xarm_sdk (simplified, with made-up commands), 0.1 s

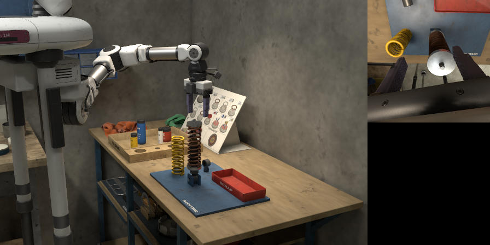R 695 -127 292, 1 0 -100, 1 -100 0, 77. Camera -361 -1325 675, 61 75 -26, 77 -64 0
arm.set_servo_cartesian([694.7, -127.1, 291.6, -179.8, -0.8, 0.5])
arm.set_gripper_position(596)

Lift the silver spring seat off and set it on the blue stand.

arm.set_servo_cartesian([664.4, -143.5, 296.6, -179.8, -0.5, 0.5])
